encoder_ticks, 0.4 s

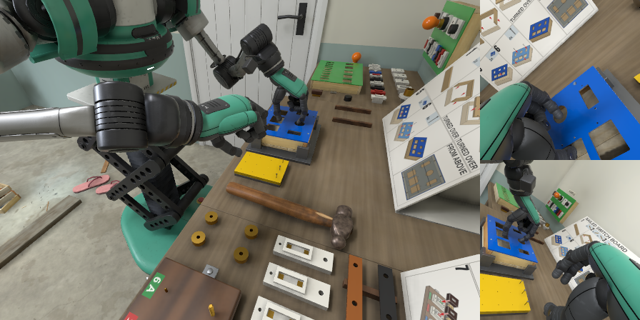R joints 17 76 -14 115 -53 40 123, 474 -204 950, 24 44 -87, 43 75 50, 34, tips 15 23 124, 24 71 126, 6 71 125, -10 41 66, -21 39 59. L joints 37 15 -39 114 4 -100 40, 503 60 869, 1 6 -100, -100 -1 -1, 26, tips 15 -18 124, 15 -75 125, 6 -43 74, -10 -41 66, -21 -40 59. Torso joints 224. Base. Camera 604 -530 1185, -31 72 -62, 92 39 -2
2240,2917,1886,3360,1439,2500,3447,34,15,23,124,24,71,126,6,71,125,-10,41,66,-21,39,59,2474,2222,1601,3349,2091,910,2504,26,15,-18,124,15,-75,125,6,-43,74,-10,-41,66,-21,-40,59,224,0,0,2048

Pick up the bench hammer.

2241,2917,1885,3360,1438,2500,3448,34,15,22,124,24,71,126,6,72,125,-10,41,66,-21,40,59,2506,2254,1703,3407,2179,841,2439,26,15,-18,124,15,-75,125,6,-43,75,-10,-41,66,-22,-39,59,224,0,0,2048
